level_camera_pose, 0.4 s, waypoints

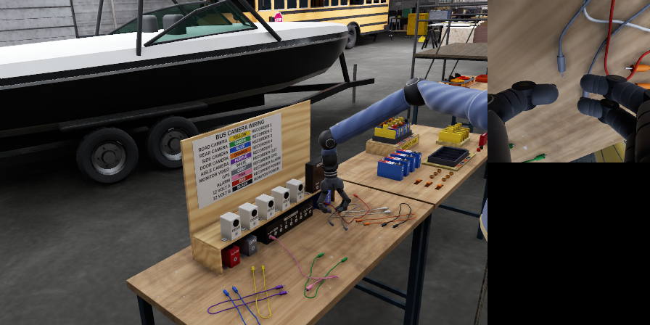R 388 939 1781, 8 99 -14, 99 -6 15, 23, tips 0 -24 158, 15 22 160, -15 22 160. Base. Camera 1012, -2 35 94, 100 5 0
R597735695508599486599494515023t500500500i500500500m500500500 B500500500

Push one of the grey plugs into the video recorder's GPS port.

R596737693511599487595493529023t500499500
